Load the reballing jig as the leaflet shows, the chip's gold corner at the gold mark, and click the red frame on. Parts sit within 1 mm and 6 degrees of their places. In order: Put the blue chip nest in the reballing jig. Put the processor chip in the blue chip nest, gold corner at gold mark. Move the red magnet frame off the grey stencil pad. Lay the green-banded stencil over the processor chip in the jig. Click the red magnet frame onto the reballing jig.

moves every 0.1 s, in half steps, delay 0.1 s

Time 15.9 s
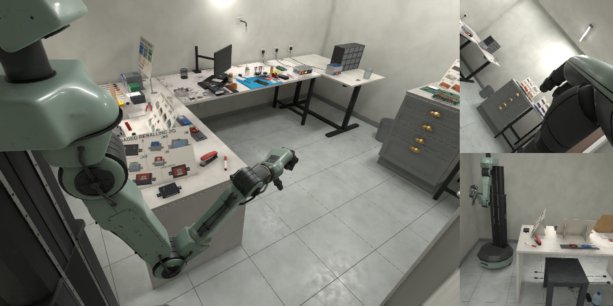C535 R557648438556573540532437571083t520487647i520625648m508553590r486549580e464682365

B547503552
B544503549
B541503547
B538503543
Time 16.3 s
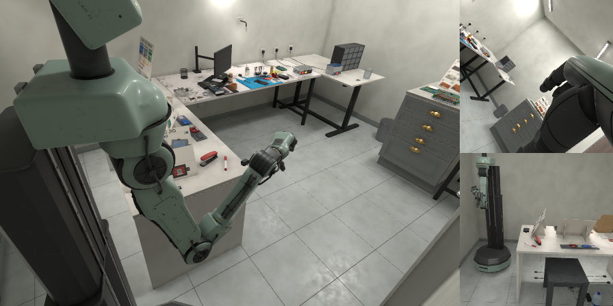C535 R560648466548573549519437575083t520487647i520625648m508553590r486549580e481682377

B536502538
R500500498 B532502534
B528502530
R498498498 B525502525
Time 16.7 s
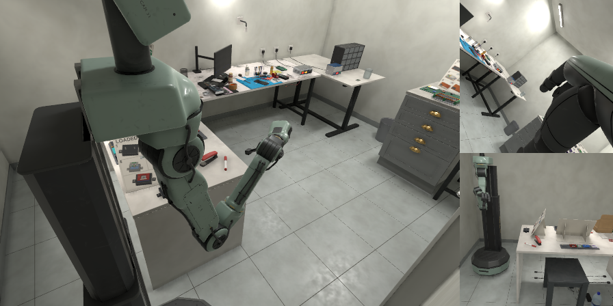C535 R559648487541573554509437577083t520487647i520625648m508553590r486549580e491682388

B521501519
B517501515
R500498498 B513501512
B509501509
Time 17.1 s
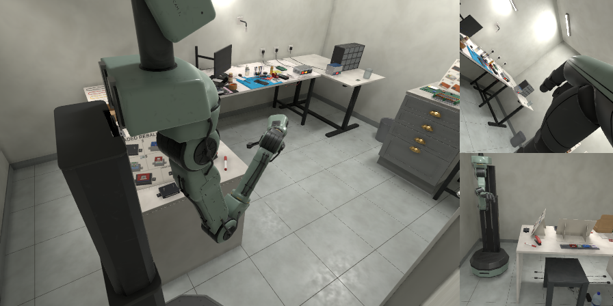C535 R558648498538573557504437578083t520487647i520625648m508553590r486549580e496682394

B505501505
R498500498
B504501502
B510501502
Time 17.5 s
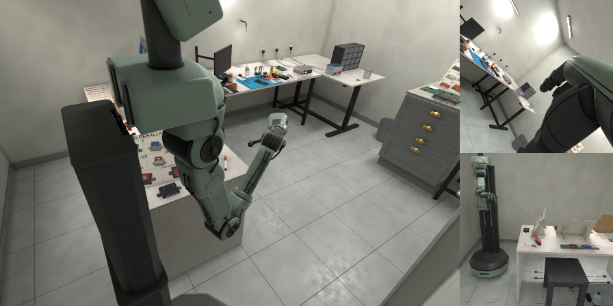C535 R559648499537573557504437578083t520487647i520625648m508553590r486549580e498682395

B516501500
B522501496
B528500494
B533500491
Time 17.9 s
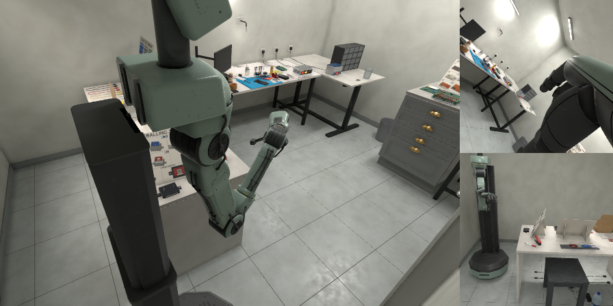C535 R563648506536573558502437578083t520487647i520625648m508553590r486549580e505682401

B538500491
B543499491
B547499490
B550499493
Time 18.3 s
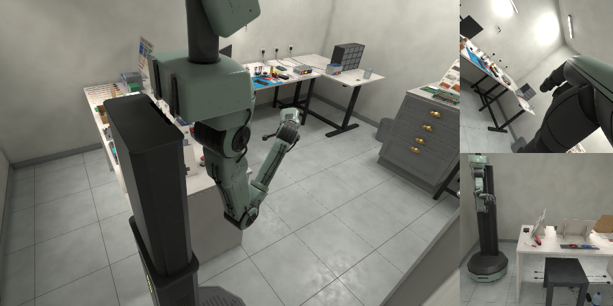C535 R578648515537573558502437578083t520487647i520625648m508553590r486549580e521682411

B554499494
B557498494
B560498495
B562498498
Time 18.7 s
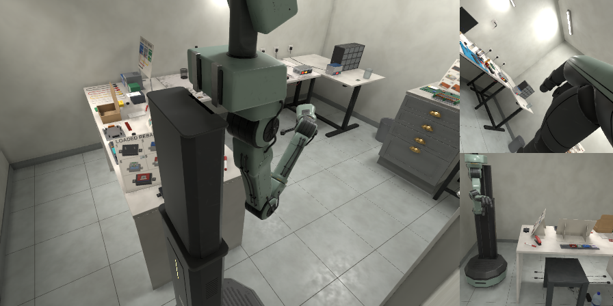C535 R601648527537573558503437578083t520487647i520625648m508553590r486549580e543682424

B563498499
B563498500
B564499501
B563499502
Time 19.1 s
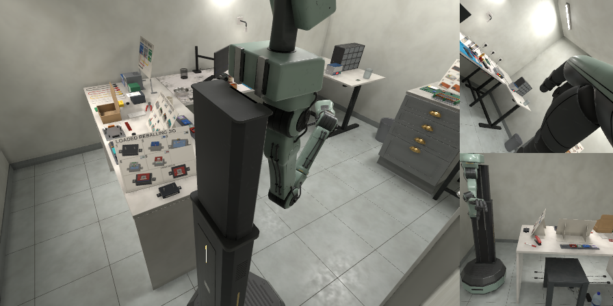C535 R626648541537573558504437578083t520487647i520625648m508553590r486549580e568682439

B562499501
B561499502
B559499502
B556499502
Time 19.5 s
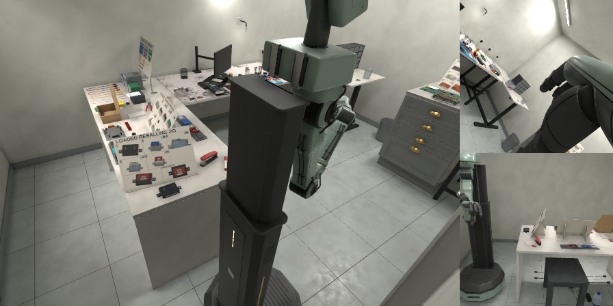C535 R650648556537573557504437578083t520487647i520625648m508553590r486549580e591682453

B553499502
B549499503
B545499503
B541500502
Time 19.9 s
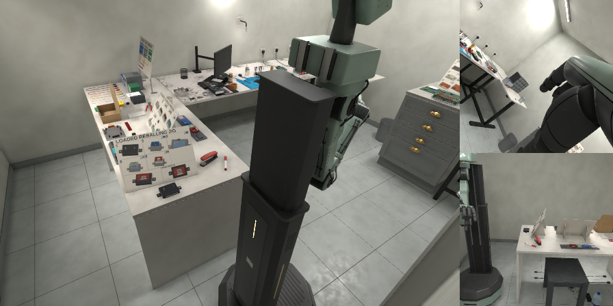C535 R670648568537573557504437578083t520487647i520625648m508553590r486549580e610682465

B537500502
B531499501
B525499500
B520500502
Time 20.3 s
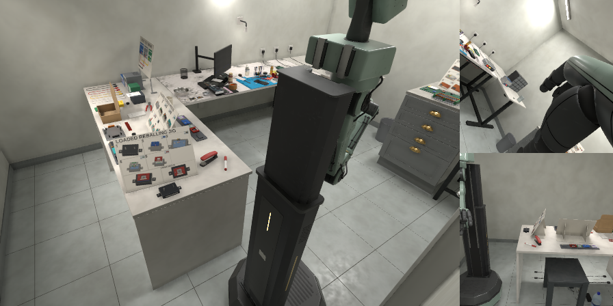C535 R683648576537573557504437578083t520487647i520625648m508553590r486549580e622682472

B514500502
B508500500
B503500499
B503500501
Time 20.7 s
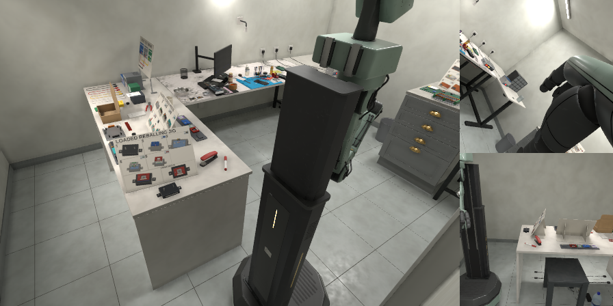C535 R687648580537573558503437578083t520487647i520625648m508553590r486549580e626682475

B506500505
B510500510
B514500516
B518500521
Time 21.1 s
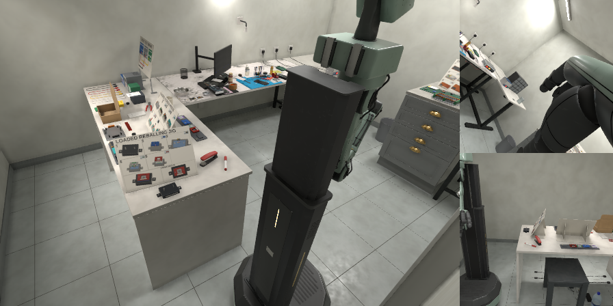C535 R686648583536573559501437578083t520487647i520625648m508553590r486549580e628682478

R500500502 B521500525
B525500529
B529501534
B532501539
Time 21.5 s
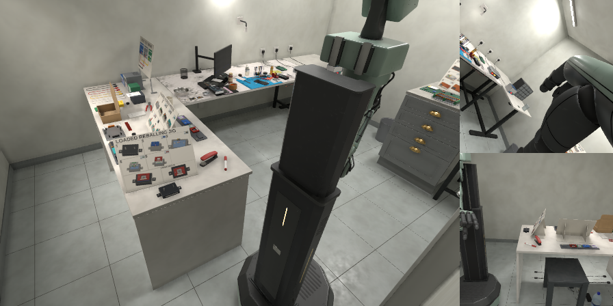C535 R684647595531573561496437577083t520487647i520625648m508553590r486549580e635682487

B535501541
R500500502 B539501544
B542502548
B545502552
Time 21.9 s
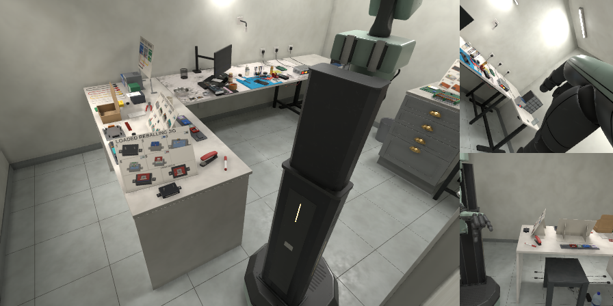C535 R678647615524573564486437576083t520487647i520625648m508553590r486549580e643682503

R500502502 B547503554
B550503557
B552503558
B554504560
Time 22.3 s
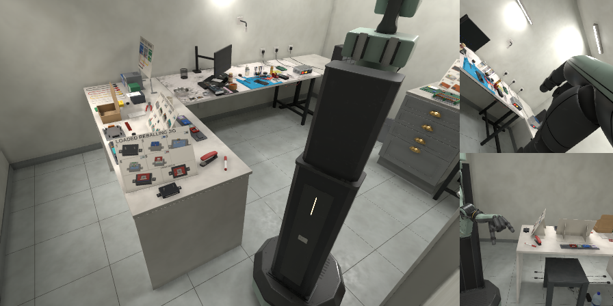C535 R666648640512573567473437573083t520487647i520625648m508553590r486549580e650682524

B556504562
R498500502 B558504562
B559504564
B561504565
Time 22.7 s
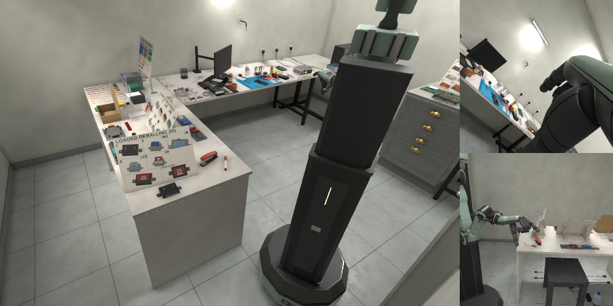C535 R646648666499573569460437566083t520487647i520625648m508553590r486549580e654682549

B562504566
B563505568
B563505568
B563505566
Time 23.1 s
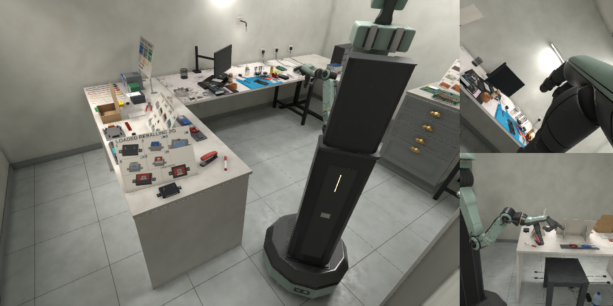C535 R619648690484573567446437556083t520487647i520625648m508553590r486549580e652682578

B564505567
B564505567
B563504567
B562504566
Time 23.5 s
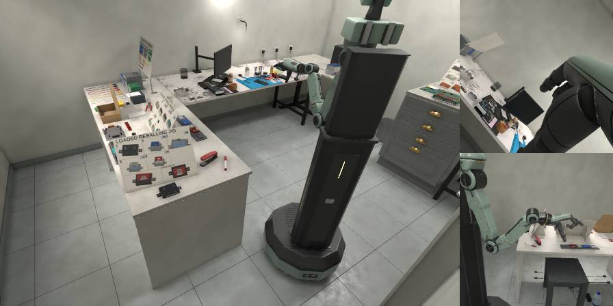C535 R588648708470573562435437543083t520487647i520625648m508553590r486549580e644682606

B562505567
B561505566
B559504562
B557504560
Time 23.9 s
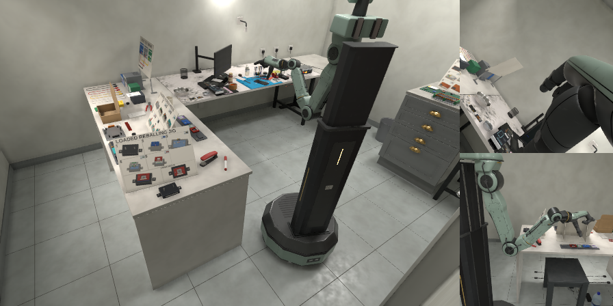C535 R554648719458573554428437529083t520487647i520625648m508553590r486549580e631682630

B556504560
B554504557
B552503555
B550503551
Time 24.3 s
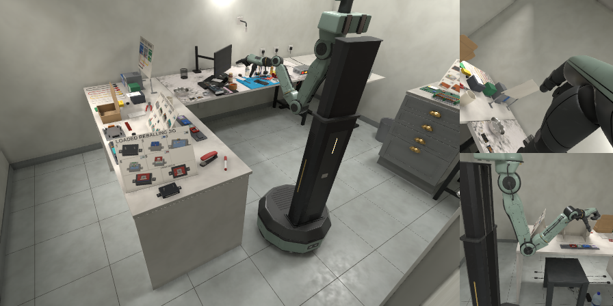C535 R523648722448573545424437514083t520487647i520625648m508553590r486549580e615682649

B548503549
B545503546
B541502542
B538502538
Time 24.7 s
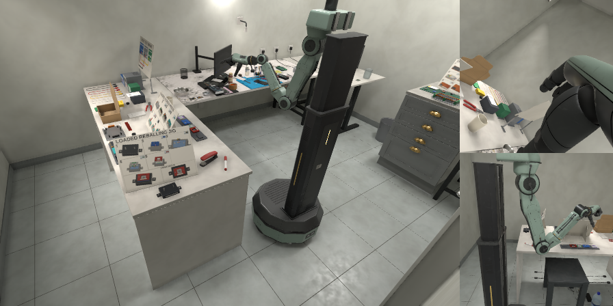C535 R496648720442573536422437502083t520487647i520625648m508553590r486549580e600682663

R502498498 B536502536
B533501531
B529501526
R502500500 B525501524
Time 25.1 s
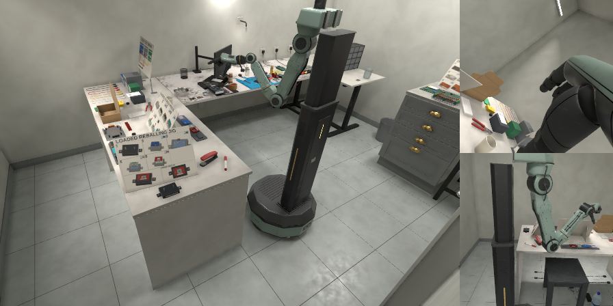C535 R476648716438573529423437492083t520487647i520625648m508553590r486549580e587682671

B522501520
B518501516
R502498500 B514500513
B511500510
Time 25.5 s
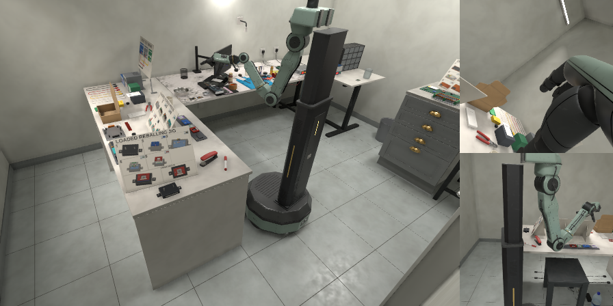C535 R465648712436573524423437487083t520487647i520625648m508553590r486549580e580682675

R502498500 B507500508
B503500504
hold
hold
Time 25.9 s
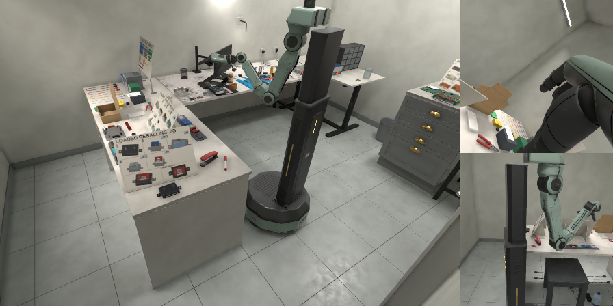C535 R463648713436573523424437486083t520487647i520625648m508553590r486549580e578682676

hold
hold
hold
hold
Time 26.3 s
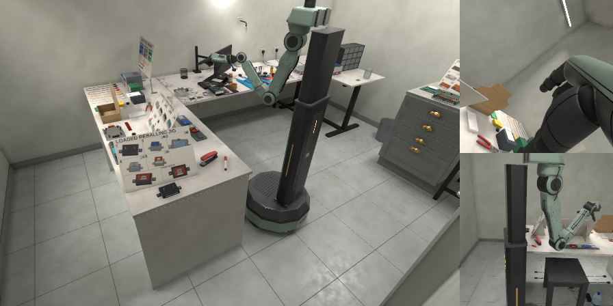C535 R463648712436573523424437486083t520487647i520625648m508553590r486549580e578682676

hold
hold
hold
hold
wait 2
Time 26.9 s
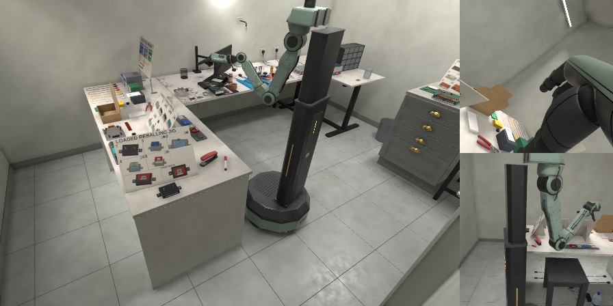C535 R463648712436573523424437486083t520487647i520625648m508553590r486549580e578682676

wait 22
R500504500
R500512500e500512500
R500520500e498524502
R500530500e498532502
R500538500e500538500
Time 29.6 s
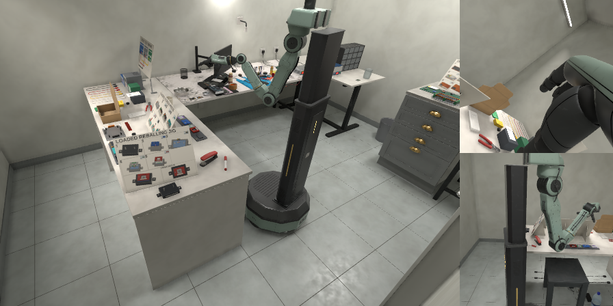C535 R463651712435573523424437486083t520487647i520625648m508553590r486549580e578686676

R500548500e505542497
R500552500e507542495
R500546500e504540499
R500540500e500540500
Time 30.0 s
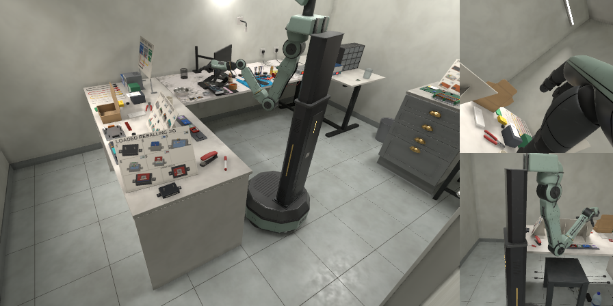C535 R463662712436573523424437486083t520487647i520625648m508553590r486549580e579695675

R500538500e500540500
R500536500e498540502
R500538500e498540502
R500542500e500540500
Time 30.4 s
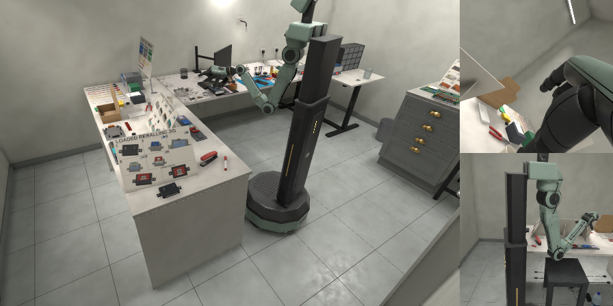C535 R463671712435573523424437486083t520487647i520625648m508553590r486549580e579705675

R500540500e500540500
R500538500e500540500
R500540500e500540500
R500542500e502540500
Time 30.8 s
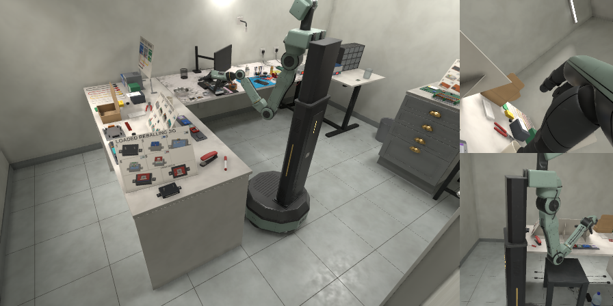C535 R462680712435573523424437486083t520487647i520625648m508553590r486549580e579714675

R500538500e500540500
R502536500e498540502
R502540500e500542500
R500542500e500542500
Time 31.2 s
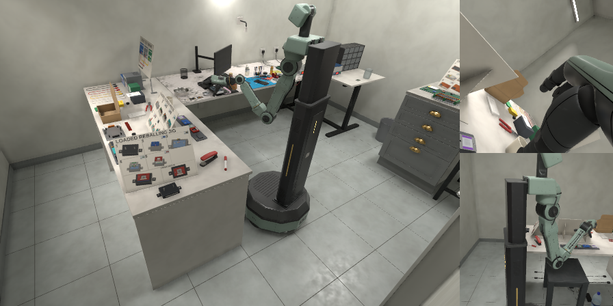C535 R463689712435573523424437486083t520487647i520625648m508553590r486549580e579723675

R500542500e500540500
R500540500e500540500
R500538500e498540500
R500534500e495540503
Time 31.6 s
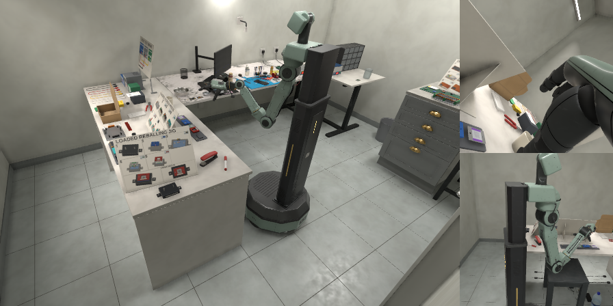C535 R463698712435573523424437486083t520487647i520625648m508553590r486549580e579732675

R500526500e491536505
R500516500e493522503
hold
hold
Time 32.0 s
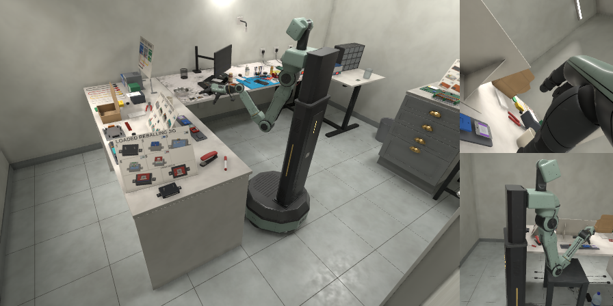C535 R463703712435573523424437486083t520487647i520625648m508553590r486549580e578737676

hold
hold
R496504499500500498500i500498501
R484514500501496492500t500504501i500490502
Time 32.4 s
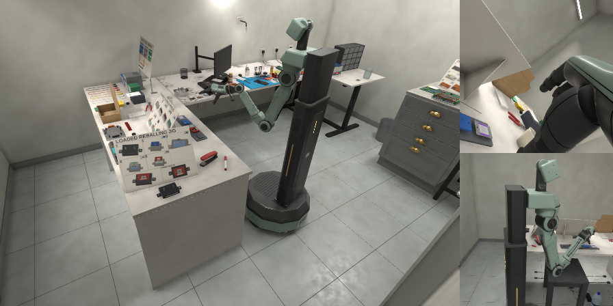C535 R462703712436573523423437486083t520487647i520625648m508553590r486549580e578737676

R468524497500492484500t500507501i500486502
R450538497502486474500t500510501i500486501
R436548497501482468500t500510500i500489499
R432552496499482464500t500510500i500490499
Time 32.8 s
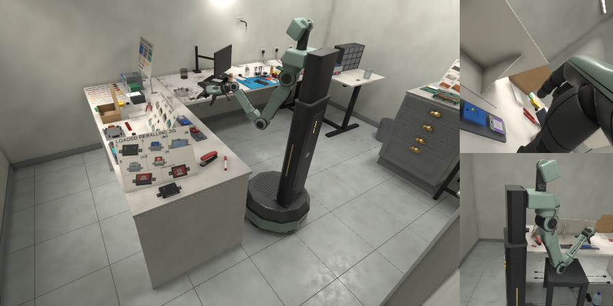C535 R452712711448584518415453477063t520498649i520607650m508553590r486549580e565732681

R432550494499480464500t500510500i500490493
R432548494499480467500t500510500i500493492
R436548497496480469500t500510495i500495491
R442544495496480471500t500511488i500496492
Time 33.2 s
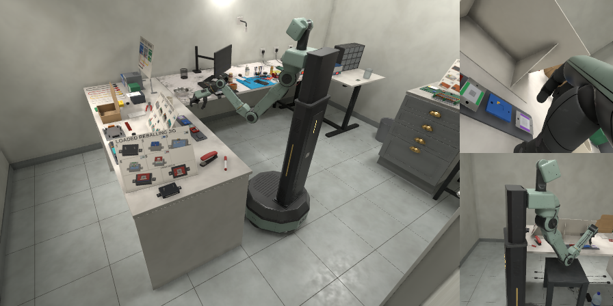C535 R438724709470595511410476464045t520511648i520596641m508553590r486549580e547721688

R448540496496482475500t501508493i500498499
R452536497495486479500t500508503i501491496m500500497r500500498
R456532498495488481500t500498501i500500498m500499500r500499500
R462530496496488483500t500501493i500502499m500500501
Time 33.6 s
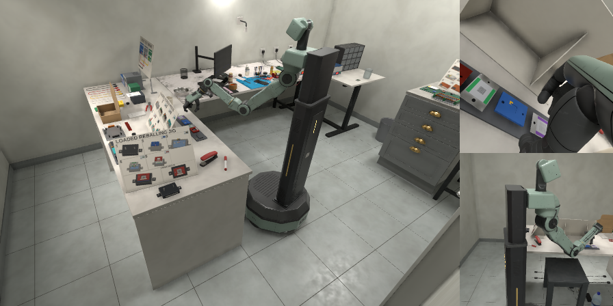C535 R428732708488599504412491453032t520520644i521589636m508553588r486548579e533709692

R464528497496488485500t500505494i500499501m500500499r500500499
R466524499496490487500t500513495i501489499m500500496r500500496
R470520500496492489500t500499497i500501499m500500501r500501500
R480516499497494493500t500498499i500501499m500500501r500500501
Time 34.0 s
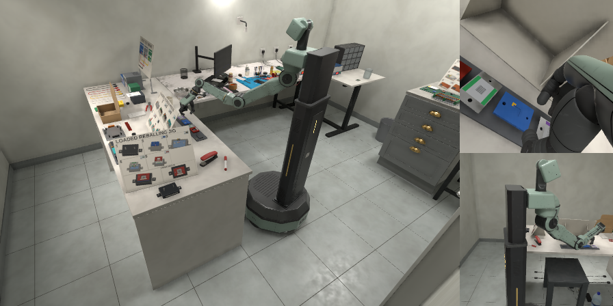C535 R421738708499600500416499446023t521527636i521586636m508552587r486548577e523695695

Rt500492499i499508500m500500503r500500503
R500500500500500500500t500496499
hold
hold
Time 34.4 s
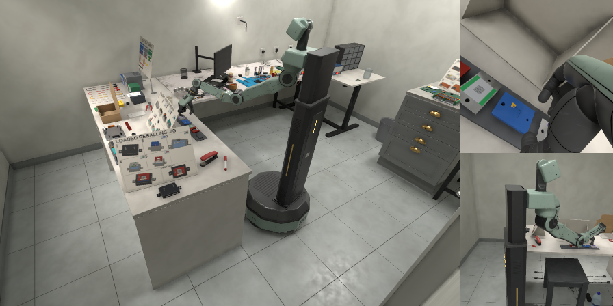C535 R420739707500600500416500445034t521519635i521593636m508552590r487548580e521693696

R498514490
R495526477
R494534471
R494534475
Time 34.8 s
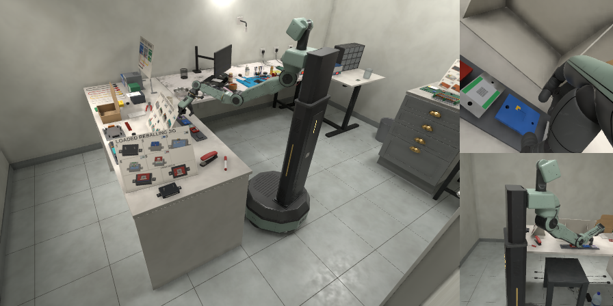C535 R419744703500600500416500445034t521519634i521593636m508552590r487548580e521695693

R498534488
R499530496
R500526500500502502500
R500522500
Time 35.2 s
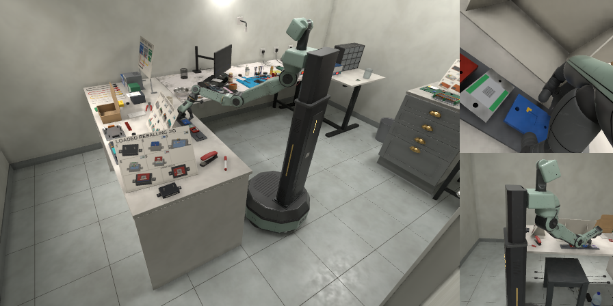C535 R419751702500600500416500446034t521519634i521593636m508552590r487548580e522696692

R502520500
R500514500
hold
R500506500t499500500
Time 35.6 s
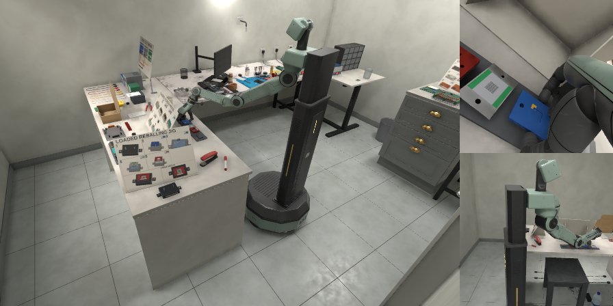C535 R419753702499600500416499446035t521519634i521593636m508552590r487548580e522696692

Rt501503496i501498497
Rt501506495i501495495
Rt501505495
Rt501503498i501496498
Rt499499502i500499500r500500499
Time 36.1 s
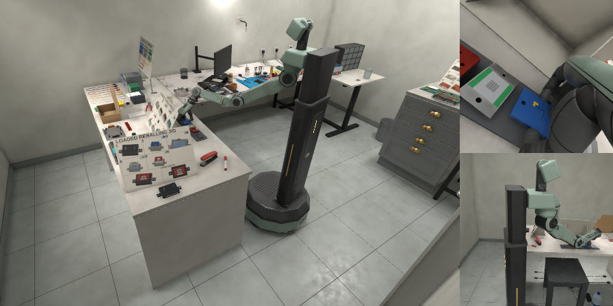C535 R419754702500600500416500446028t522524629i522590631m508552590r487548580e522696692

Rt499501503i500497500m500500497r500501497
R500498500t499503502m500499496r500500496
R500492500t501504499i501497499r500500496
R500484500m500500496r500500497
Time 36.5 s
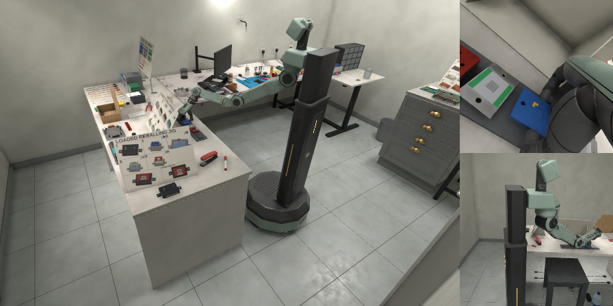C535 R419754702500600500416500446028t521523632i522589632m508552587r487549577e522696692

R500472500m500500496r500500497
R502462500m500500496r500500497
R500462500i500497499m500500496r500501497
R500470500m500500496r500501497
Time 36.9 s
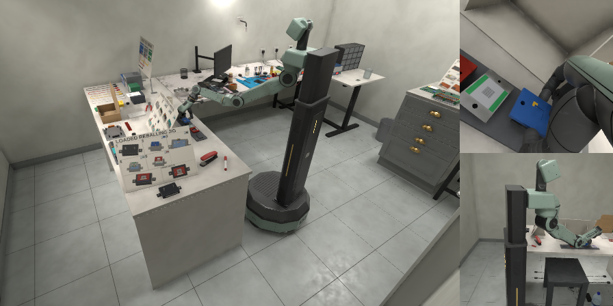C535 R419747702499600500416499446028t522524631i522589631m508552582r487549573e522696692

R500482500
Rm500501497r500501497
hold
hold
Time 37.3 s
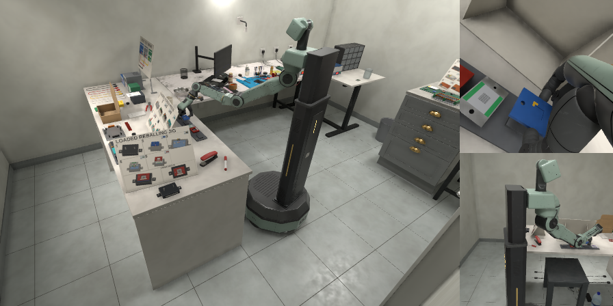C535 R419744702500600500416500446028t522523631i522589631m508553578r486550569e522696692

R508492489499508504500m500501498r500501499
R515484478499518508500
R522480471499524510500
R525478467496526512500
